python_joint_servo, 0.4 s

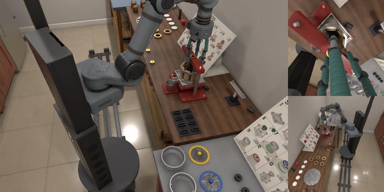R joints 48 -39 22 89 -24 82 -96, 529 -173 1008, 0 0 -100, 90 -44 0, 62. Torso joints 723. Base. Camera -219 -708 1648, 42 55 -72, 79 -62 -1
arm.servo_j([0.836, -0.683, 0.381, 1.555, -0.411, 1.432, -1.678])
arm.gripper.move(0.062)
torso.move(0.723)
base.move(0.000, 0.000, 0.000)

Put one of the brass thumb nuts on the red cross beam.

arm.servo_j([0.820, -0.667, 0.369, 1.517, -0.437, 1.500, -1.703])
